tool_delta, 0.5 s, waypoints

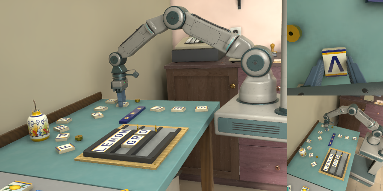R -139 384 1540, 0 100 0, -23 0 -97, 41. Base. Camera 398, -2 22 97, 100 8 0

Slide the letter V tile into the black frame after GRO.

R500501483500500500490 B500500500
